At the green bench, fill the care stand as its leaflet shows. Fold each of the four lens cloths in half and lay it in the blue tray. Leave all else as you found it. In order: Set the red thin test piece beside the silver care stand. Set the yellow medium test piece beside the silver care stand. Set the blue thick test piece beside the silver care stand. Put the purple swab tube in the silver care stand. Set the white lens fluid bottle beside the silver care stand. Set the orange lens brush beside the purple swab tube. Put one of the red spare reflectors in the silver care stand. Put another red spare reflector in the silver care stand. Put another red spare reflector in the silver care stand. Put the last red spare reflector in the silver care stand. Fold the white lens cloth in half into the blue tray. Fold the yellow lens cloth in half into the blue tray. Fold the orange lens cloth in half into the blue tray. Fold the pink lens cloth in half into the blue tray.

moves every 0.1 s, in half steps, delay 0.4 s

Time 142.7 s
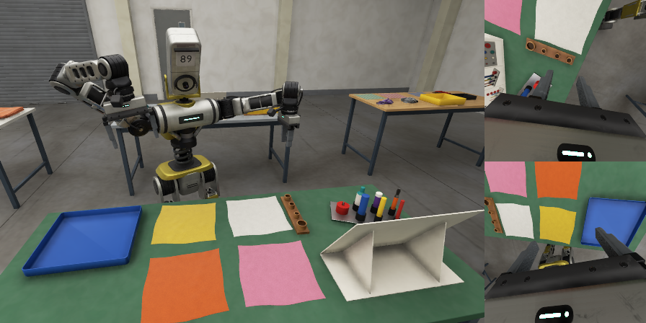C526 R421577439519598499410517459110e353539480 L547605504500600500474500597046e555572572

R516462496517536446500e450540516
R518454496521536444500e451546512
R519446497527536439500e454552510
R518438496535534433500e457560507
R513430497543530431500e460568502
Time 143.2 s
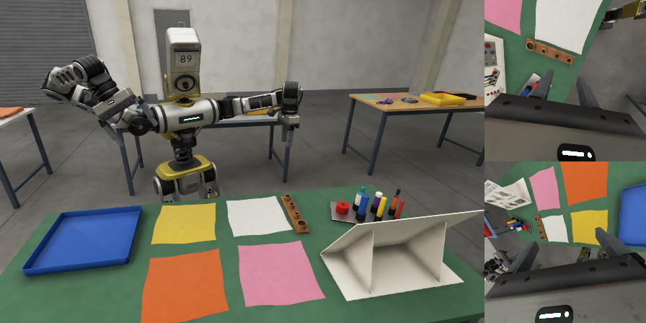C526 R425569438558581497419557491110e341547485 L547605504500600500474500597046e555572572

R509426498553524427500e466576495
R507426496562518425500e475582487
R507430496572510424500e485590477
R508438494582498427500e499594467
R513450491589484431500
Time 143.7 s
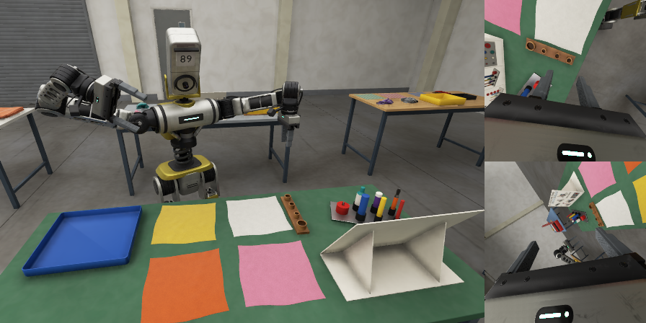C526 R429551438595532494473588539110e329564486 L547605504500600500474500597046e555572572

R525466490595472439500e531588448 Le499500502
R539480492599462446500e544582444
R559488495601454455500e560572439
R577500492609448465500e572562439
R596512491619440474500e585550440
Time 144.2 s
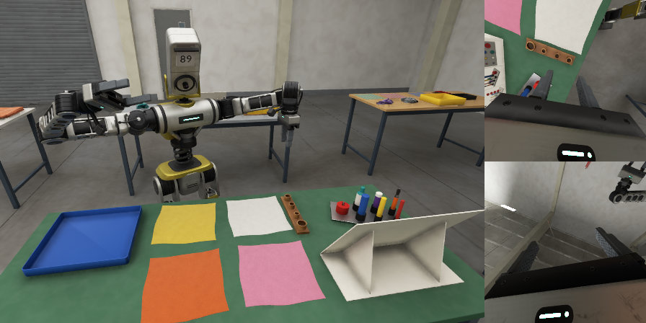C526 R432536436595468499512531594110e331589476 L547605504500600500474500597046e555572572

R617532490630434485500
R636554493639432498500
R650578505642436511500
R656602521640444525500
R652622545632452540500
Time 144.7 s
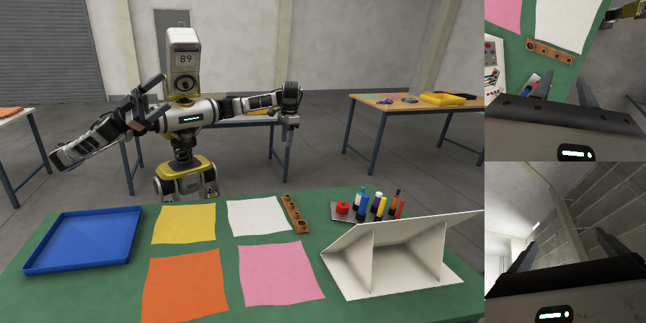C526 R456538433583444492461432562110e352604459 L547604504500600500474500597046e555572572

R637634568616462552500e585478475
R614636585597472561500e580464480
R586634596579480569500e578458486
R558630599561486574500e575452491
R532622596544492576500e571446496
